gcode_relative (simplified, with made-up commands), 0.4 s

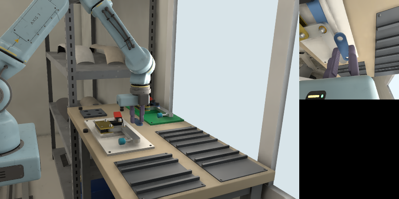R 510 -71 63, 1 0 -100, 100 -7 1, 21. Base. Camera 160 -897 352, 41 88 -24, 91 -42 3

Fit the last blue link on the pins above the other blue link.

G91 G1 X-27.8 Y62.4 Z-7.7 A-0.1 B-0.3 C-1.5 S0.0
